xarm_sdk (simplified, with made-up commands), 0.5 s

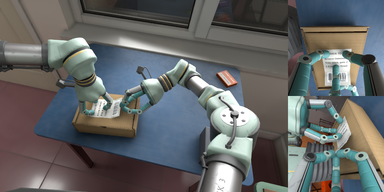R 518 -108 97, -45 83 -32, -2 -37 -93, 3, tips 0 -10 143, 10 4 142, -6 4 142. L 521 -10 85, 3 -1 -100, 89 45 2, 37, tips 0 26 146, 22 -13 147, -25 -14 147. Base. Camera 193 -183 620, 58 1 -81, 6 -100 2
right.set_servo_cartesian([517.9, -108.2, 97.2, -109.1, 10.7, 24.5])
right.set_gripper_position(18)
right.move_thumb(0.0, -10.4, 143.3)
right.move_index(9.8, 4.5, 142.0)
right.move_middle(-6.2, 3.9, 141.7)
left.set_servo_cartesian([521.4, -9.8, 85.2, 178.8, 1.4, 116.9])
left.set_gripper_position(224)
left.move_thumb(0.0, 25.7, 146.5)
left.move_index(22.4, -13.0, 146.7)
left.move_middle(-24.6, -14.4, 147.1)
base.move(0.0, 0.0, 0.0)

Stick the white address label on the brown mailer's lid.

right.set_servo_cartesian([512.2, -186.6, 84.0, -120.3, 16.9, 21.8])
right.set_gripper_position(138)
right.move_thumb(0.0, -18.1, 146.8)
right.move_index(19.1, 11.7, 148.7)
right.move_middle(-16.2, 8.8, 146.5)
left.set_servo_cartesian([520.6, -9.4, 80.7, 178.7, 1.0, 116.9])
left.set_gripper_position(249)
left.move_thumb(0.0, 25.9, 146.6)
left.move_index(24.4, -13.8, 147.5)
left.move_middle(-26.6, -17.4, 149.1)
base.move(0.1, -0.1, 0.0)
